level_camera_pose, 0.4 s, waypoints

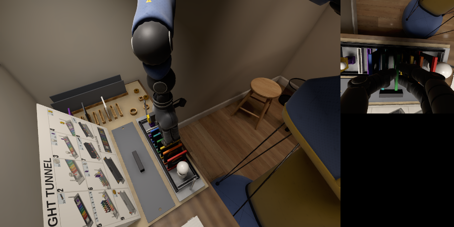R -12 534 312, 4 100 -8, 49 -8 -87, 0, tips 0 -12 176, 15 11 177, -15 11 177. Base. Camera 663, 1 78 62, 100 -1 0
R497634328504600492549492413000t500500500i500500500m500500500 B500500500

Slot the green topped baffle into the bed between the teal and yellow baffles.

R497634328504600492549491413000t500509496i500493497m500493497
